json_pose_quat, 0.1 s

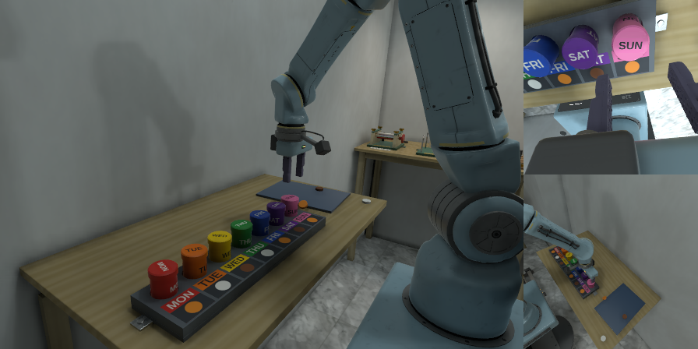R 430 -48 127, 1 0 -100, 0 -100 0, 51. Base. Camera 73 586 343, 54 -79 -28, -82 -57 3
{"arm": {"position": [0.430, -0.048, 0.127], "rotation": [0.002, 1.000, 0.002, 0.003], "gripper": 0.051}, "base": [0.000, 0.000, 0.000]}

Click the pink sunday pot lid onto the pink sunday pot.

{"arm": {"position": [0.416, -0.048, 0.163], "rotation": [0.001, 1.000, 0.002, 0.002], "gripper": 0.072}}
